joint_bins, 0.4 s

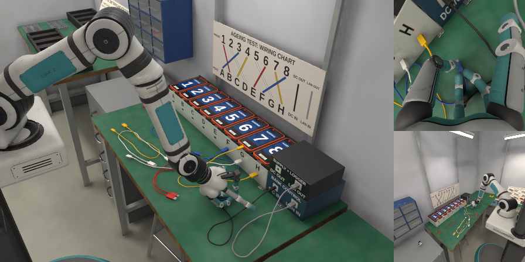R joints 32 53 110 145 26 14, 609 -275 18, 64 -11 -76, -75 12 -65, 15, tips 0 -17 144, 101 -33 139, 10 11 143, -9 11 144, -102 -33 138. Torso joints 737. Base. Camera 75 -950 861, 42 71 -57, 85 -52 -1

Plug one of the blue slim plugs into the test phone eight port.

129 129 129 129 129 126 21 128 130 127 124 129 131 127 127 127 129 127 127 131 129 130 128 128 128 128
